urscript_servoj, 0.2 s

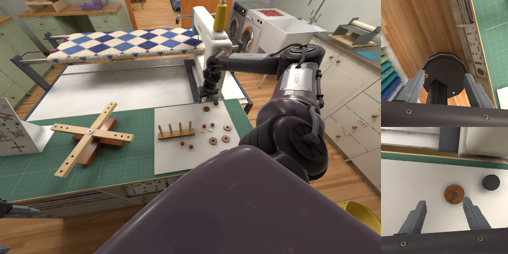R joints 106 78 -124 85 -60 -3 121, 483 -539 102, 21 -10 -97, -42 -91 0, 58. L joints 141 60 -129 128 -82 22 1, 379 263 265, 0 0 -100, 50 -86 0, 62. Torso joints 775. Base. Head -44 54. Camera 108 -52 656, 42 -41 -81, -69 -72 0
servoj([1.8542, 1.3671, -2.1697, 1.4838, -1.0525, -0.0439, 2.1168]) # right
rq_move(121) # right
servoj([2.4567, 1.0549, -2.2436, 2.2283, -1.4321, 0.3893, 0.0161]) # left
rq_move(110) # left
set_torso([0.775])
set_base([0.000, 0.000, 0.0000])
set_head([-0.7637, 0.9434])

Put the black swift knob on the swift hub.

servoj([1.8030, 1.4047, -2.1628, 1.3785, -0.9810, -0.0278, 2.0599]) # right
servoj([2.4562, 1.0541, -2.2438, 2.2274, -1.4321, 0.3892, 0.0157]) # left
set_base([0.000, 0.000, 0.0002])
